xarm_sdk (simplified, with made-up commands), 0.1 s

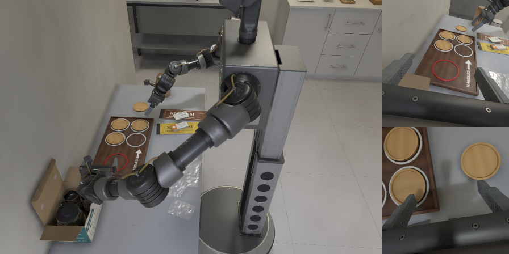R 510 -317 78, 53 3 -85, 4 -100 -1, 108. L 608 201 194, 15 -93 -33, -99 -13 -7, 110. Base. Camera 176 1029 1175, 5 -74 -67, -100 -8 1
right.set_servo_cartesian([510.2, -317.3, 77.6, -179.6, -32.0, 2.1])
right.set_gripper_position(836)
left.set_servo_cartesian([608.3, 200.7, 194.2, -168.2, -70.6, -93.4])
left.set_gripper_position(850)
base.move(0.0, 0.0, 0.0)

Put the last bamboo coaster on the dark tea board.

right.set_servo_cartesian([524.3, -356.9, 79.4, -179.6, -32.0, -7.4])
left.set_servo_cartesian([608.5, 200.9, 194.0, -168.2, -70.6, -93.4])
